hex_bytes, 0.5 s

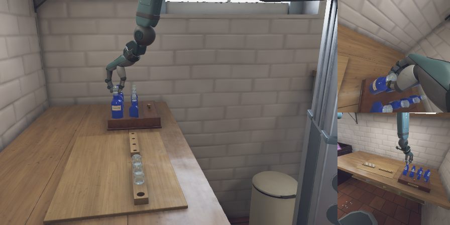R -201 207 1037, -5 100 3, -88 -6 46, 14, tips 15 32 124, 23 61 125, 6 60 124. Camera 1159, 0 28 96, 100 0 0

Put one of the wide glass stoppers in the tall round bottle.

8037DF8D280C7FD805FFF81B8FE7507EC77A7BA7F07827B6
